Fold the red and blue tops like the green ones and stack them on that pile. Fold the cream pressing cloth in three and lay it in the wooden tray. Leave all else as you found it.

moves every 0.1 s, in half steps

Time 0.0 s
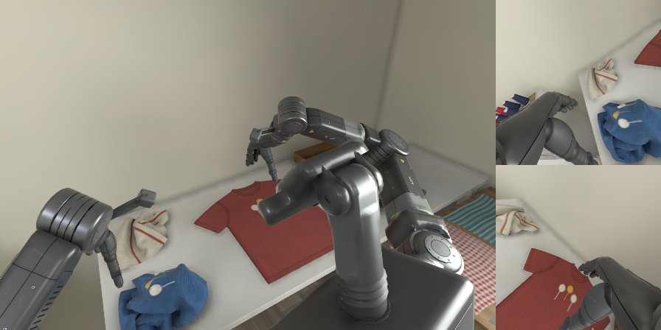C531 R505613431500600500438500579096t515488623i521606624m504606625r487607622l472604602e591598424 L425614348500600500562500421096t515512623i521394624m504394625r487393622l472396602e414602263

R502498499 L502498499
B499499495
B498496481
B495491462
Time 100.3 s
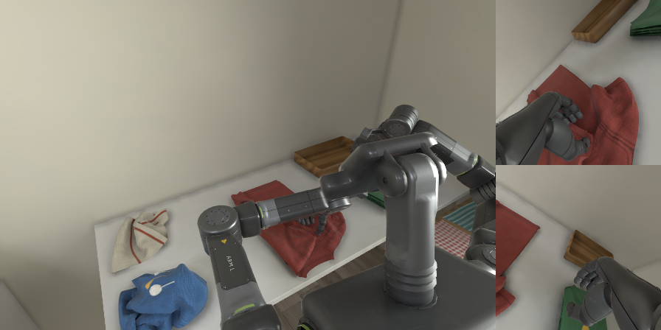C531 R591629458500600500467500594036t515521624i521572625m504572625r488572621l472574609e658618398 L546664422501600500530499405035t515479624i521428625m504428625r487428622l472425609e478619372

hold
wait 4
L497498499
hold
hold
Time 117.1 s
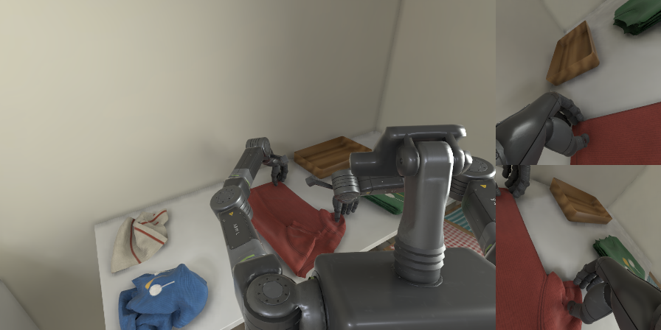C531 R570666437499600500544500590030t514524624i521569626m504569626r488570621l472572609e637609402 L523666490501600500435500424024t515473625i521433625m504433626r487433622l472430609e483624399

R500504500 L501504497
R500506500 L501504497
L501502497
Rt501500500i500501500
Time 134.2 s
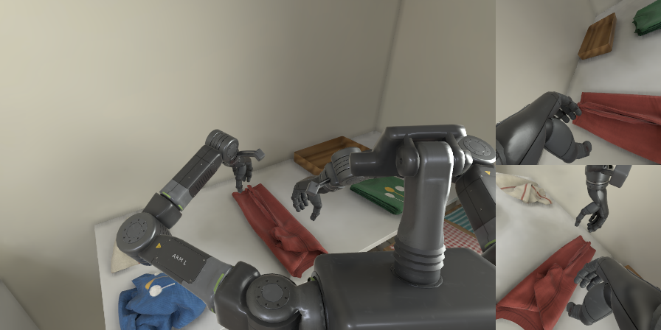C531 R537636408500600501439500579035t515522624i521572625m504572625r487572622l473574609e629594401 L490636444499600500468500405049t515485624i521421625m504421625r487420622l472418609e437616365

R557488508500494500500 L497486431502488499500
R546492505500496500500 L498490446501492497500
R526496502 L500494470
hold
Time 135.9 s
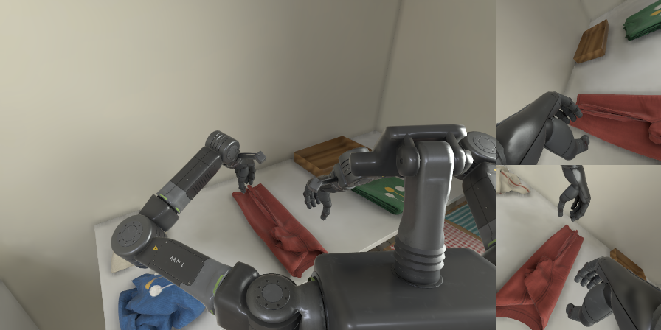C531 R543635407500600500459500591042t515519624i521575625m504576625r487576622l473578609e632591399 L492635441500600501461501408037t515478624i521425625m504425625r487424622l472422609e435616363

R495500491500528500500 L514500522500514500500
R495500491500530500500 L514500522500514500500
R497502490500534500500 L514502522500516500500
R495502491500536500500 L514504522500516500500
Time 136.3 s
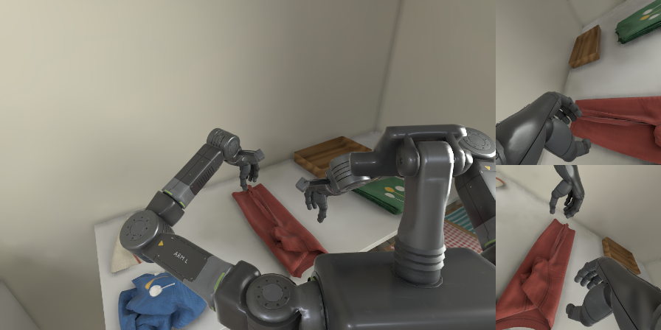C531 R542636406500600500480500598042t515519624i521575625m504576625r487576622l473578609e626588399 L495636446500600500452500412041t515481624i521424625m504425625r487424622l472422609e438616367

R494504489500536500500 L514506522500518500500
R494504489500536500500e456472490 L512506523500518500500e508504511
R494504489500538500500e454458482 L513506525500518500500e517502523
R493506488502540499500e453448476 L513506525503518501500
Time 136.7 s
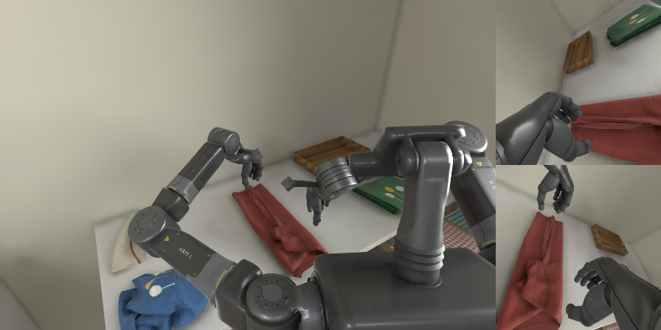C531 R540637404500600500505500600042t515519624i521575625m504576625r487576622l473578609e617583398 L497638451500600500442500419041t515481624i521424625m504425625r487424622l472422609e441617371

R492506489500542500500e448456476 L515508524501520502500
R492508489500542500500 L512510523500520500500
R492510489500540500500 L511512521500520500500
R493512488500540500500 L511514521500518500500
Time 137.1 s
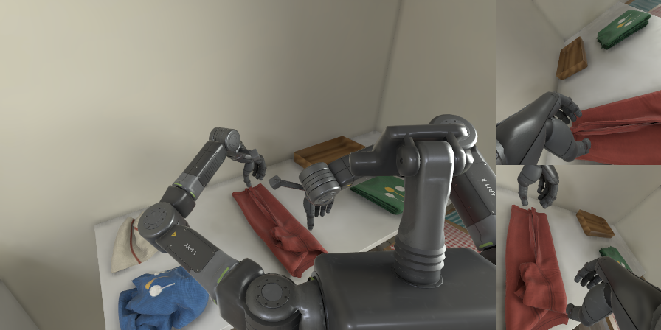C531 R538639402500600500532500595042t515519624i521575625m504576625r487576622l473578609e607577394 L499640456500600500431500427041t515481624i521424625m504425625r487424622l472422609e445618376

R493512490500540500500 L510514519500518500500
R492512489500538500500 L510514518500518500500
R492512489500536500500 L507514517502518499500
R492512489500536500500 L507514517502516499500
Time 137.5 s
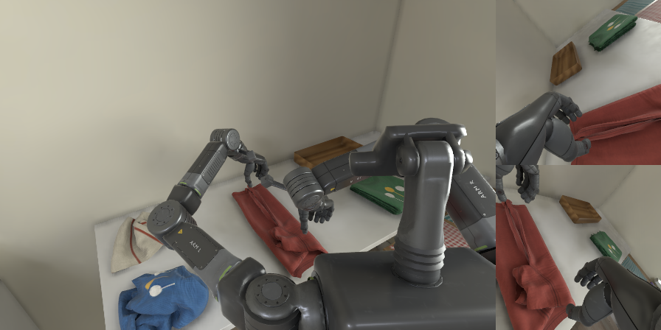C531 R536642401500600500556500583042t515519624i521575625m504576625r487576622l473578609e599578393 L500644460501600500423501436041t515481624i521424625m504425625r487424622l472422609e449619380

R493514490500534500500 L506516515501516502500
R493514492500532500500 L507516512501516502500
R495516491500528500500 L506518511500514500500
R493522492500522500500 L503522510500510500500
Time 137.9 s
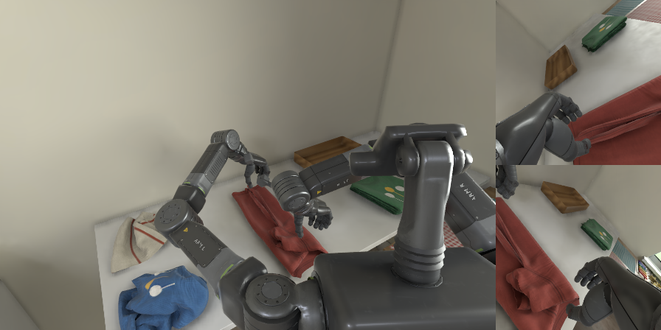C531 R535645399500600500572500570042t515519624i521575625m504576625r487576622l473578609e593581392 L501647462500600500417500444041t515481624i521424625m504425625r487424622l472422609e452621383

R493536492500518500500e477534508 L502532508500508500500
R494546494500516500500 L502540508501508502500
R495554491500514500500 L504548507500506500500
R495554491501512502500 L504548507500506500500
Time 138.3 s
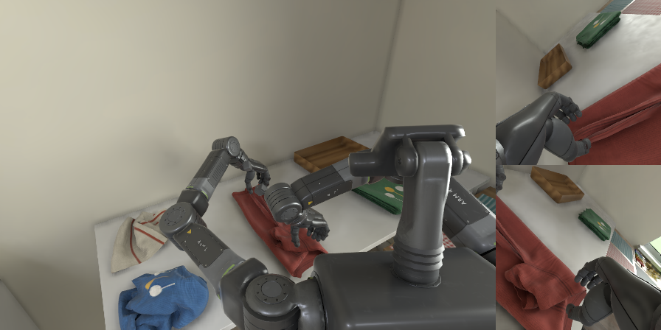C531 R533653398500600499578500563042t515519624i521575625m504576625r487576622l473578609e588587394 L501655464500600500415500448041t515481624i521424625m504425625r487424622l472422609e454625384

R495556491500512500500e481550510 L503548505500506500500
R496550493500512500500e485562515 L502544504501506502500
R497534495 L501528502
hold
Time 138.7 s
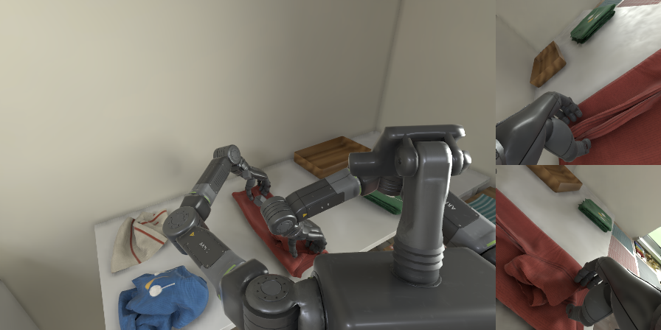C531 R532663397500600499582500557042t515519624i521575625m504576625r487576622l473578609e585597396 L501664466500600500413500451041t515481624i521424625m504425625r487424622l472422609e455629384

hold
hold
hold
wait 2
R502500499 L502498499
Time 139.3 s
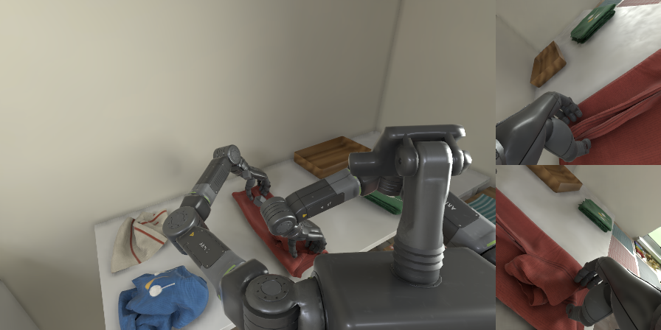C531 R532663397500600499582500557042t515519624i521575625m504576625r487576622l473578609e585597396 L501664465500600500413500451041t515481624i521424625m504425625r487424622l472422609e455629384

hold
L504500498
R502500499
L503498496
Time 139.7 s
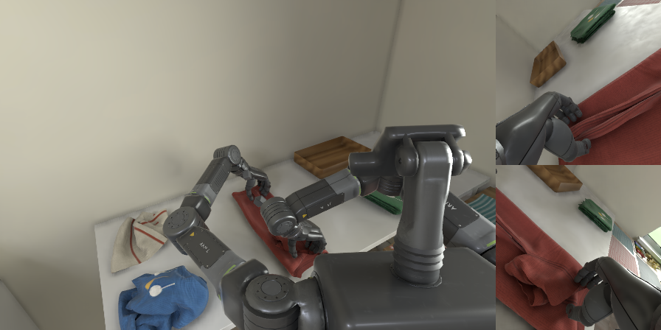C531 R532664397500600500582500557042t515519624i521575625m504576625r487576622l473578609e585597396 L501664465500600500413500451041t515481624i521424625m504425625r487424622l472422609e455629384

R504500498 L501496497
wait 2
R501498497
Rt500497500i500503500m500502500r500502500l500502500 Lt500503500i500498500m500497500r500498500l500498500
Rt500491500i500509500m500508500r500508500l500508500 Lt500509500i500492500m500492500r500492500l501495500
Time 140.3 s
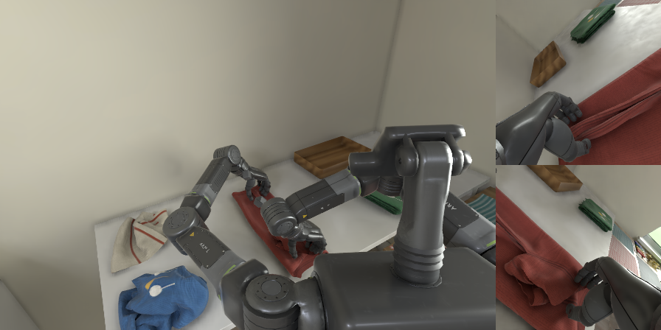C531 R532664397500600500582500557043t515518624i521575625m504576625r487576622l473578609e585597396 L501664465500600500413500451042t515482624i521424625m504424625r487424622l472422609e455629384

R502500499t500486500i500514500m500513500r500513500l500512500 L502498499t500514500i500487500m500486500r500487500l500488499
Rt500483500i500516500m500516500r500517500l500513498 Lt500517500i500483500m500483500r500484500l500485497
R502502499t500482500i500514501m500517500r500517500l500512496 Lt500518500i500483500m500482500r500485499l499484495
Rt500486500i500510501m500514500r500513500l500509496 L503498496t500514500i500488501m500487500r500488500l500489496
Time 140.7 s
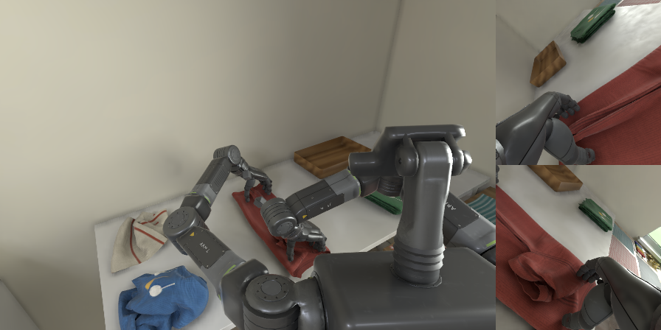C531 R532664397500600499582500557079t515500625i521594626m504594625r487595622l473592608e585597396 L501664466500600500413500451079t515500624i521405625m504405626r487406622l472405607e455629384

Rl500507497 Lr500491500l500493497
R501500497i500505500r500503500l499507497 L501498497i500498500
hold
R502500499 L502500499
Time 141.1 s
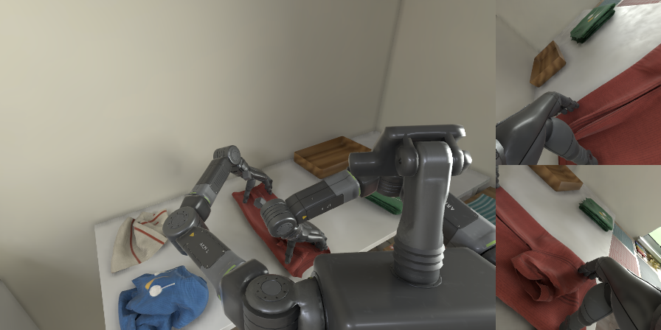C531 R532665397500600500582500557095t515492624i521601626m504602625r487602622l472600604e585598396 L501664465500600500413500451093t515508624i521401626m504399626r487398622l472399604e455629384

R504500498
R504500498
R502500499
R502500499
hold
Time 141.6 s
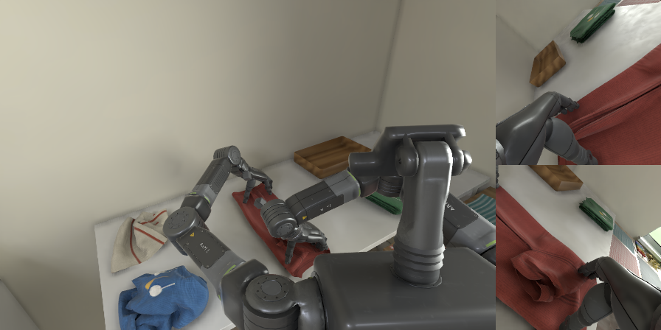C531 R532665397500600500582500557095t515492624i521600626m504602625r487602622l472601604e585598396 L501665466500600500413500451093t515508624i521401626m504399626r487398622l472398604e455629384

R501502497m501500500
L501498497
hold
R504500498i500502499 L501500497
